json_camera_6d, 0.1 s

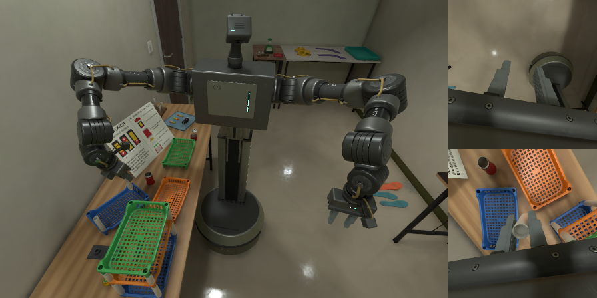R -392 114 881, 15 52 84, 89 30 -34, 18. L 359 226 676, 0 76 65, -95 -19 23, 36. Base. Camera 943, 1 -76 -65
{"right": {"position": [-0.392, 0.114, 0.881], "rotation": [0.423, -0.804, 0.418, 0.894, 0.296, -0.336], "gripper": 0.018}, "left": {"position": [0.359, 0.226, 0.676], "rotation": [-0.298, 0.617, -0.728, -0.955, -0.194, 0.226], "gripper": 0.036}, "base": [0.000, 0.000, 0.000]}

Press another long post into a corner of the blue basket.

{"right": {"position": [-0.418, 0.125, 0.888], "rotation": [0.279, -0.842, 0.461, 0.956, 0.197, -0.218], "gripper": 0.000}, "left": {"position": [0.359, 0.226, 0.676], "rotation": [-0.299, 0.617, -0.728, -0.954, -0.195, 0.227], "gripper": 0.036}, "base": [0.000, 0.000, 0.000]}
